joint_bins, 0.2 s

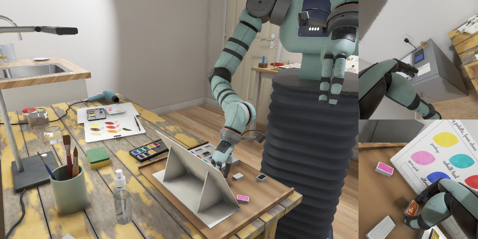R joints 19 26 -36 86 19 -75 84, 476 -217 773, 1 0 -100, 95 -31 1, 22, tips 13 15 104, 13 64 106, 5 37 62. L joints 68 16 -41 82 66 -116 94, 566 -3 1090, 0 0 -100, -100 0 0, 81, tips 13 10 103, 18 -89 104, 3 -89 105. Torso joints 341. Base. Camera 1067 -34 1209, -81 -44 -37, -48 88 -1

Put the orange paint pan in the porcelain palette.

128 127 128 127 128 128 128 71 128 128 128 128 128 128 128 128 128 128 128 128 128 128 128 128 255 128 128 128 128 128 128 128 128 128 128 128 128 128
